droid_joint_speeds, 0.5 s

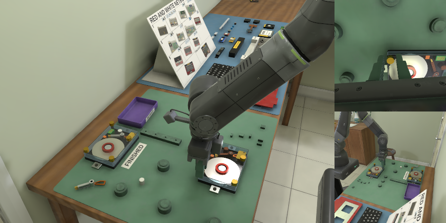R joints -18 35 103 0 43 -167, 471 65 46, 0 0 -100, 9 -100 0, 23. Torso joints 409. Base. Camera 320 574 616, 35 -73 -59, -91 -42 -2

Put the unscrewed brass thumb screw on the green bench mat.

[0.00, 0.00, 0.00, 0.00, 0.00, 1.31, 0.81, 0.000, 0.000, 0.000, 0.000]
